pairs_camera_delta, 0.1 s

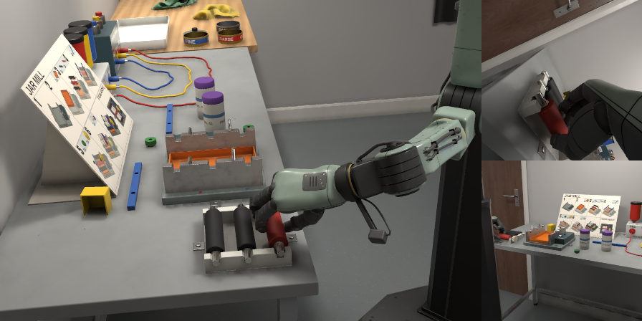R 67 116 1107, -29 50 82, -95 -23 -20, 25, tips 20 36 148, 31 81 150, 8 79 149, -13 49 71. Base. Camera 646, -5 -89 -45

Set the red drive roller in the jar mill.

position x=-5 y=-33 z=-12 rotation rx=+0.7 ry=-2.1 rz=+1.8 grip=-14 thumb thumb_x=+6 thumb_y=+46 thumb_z=-23 index index_x=-4 index_y=-27 index_z=-10 middle middle_x=-1 middle_y=-24 middle_z=-11 ring ring_x=+0 ring_y=+1 ring_z=-3 | base forward=+0 left=+0 turn_left=+0.0
